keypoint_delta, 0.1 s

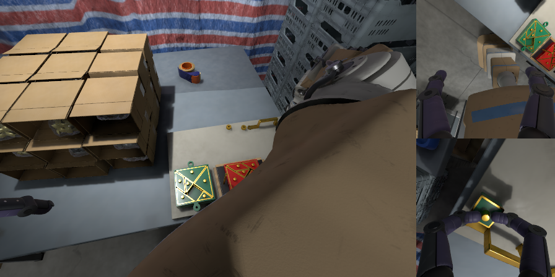R 396 690 536, 0 100 0, -74 0 -67, 13, tips 0 -15 130, 0 15 131. L -266 226 -9, 0 100 0, 67 0 74, 126, tips 0 75 146, 0 -74 147. Base. Head -48 56. Camera 729, 0 83 56, 100 0 0

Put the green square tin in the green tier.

R501500500494500495505500505t500503500i500496500 L500500500
